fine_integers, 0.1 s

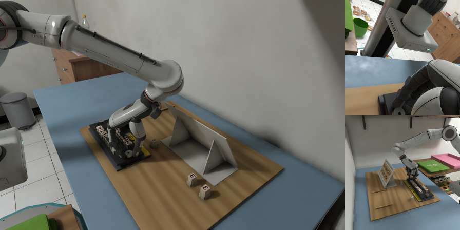R 492 -276 57, -1 -1 -100, -74 67 0, 18, tips 21 45 176, 34 83 178, 9 85 178, -14 59 80, -31 59 73. Base. Camera 295 -808 511, 51 71 -49, 82 -58 0
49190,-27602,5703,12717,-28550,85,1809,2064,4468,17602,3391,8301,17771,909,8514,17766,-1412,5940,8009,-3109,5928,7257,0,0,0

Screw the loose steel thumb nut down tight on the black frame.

49275,-27717,5740,7592,-30429,2,339,2177,5197,17384,3281,7802,17601,875,7910,17560,-1512,6140,7909,-3061,5939,7242,8,-4,-1
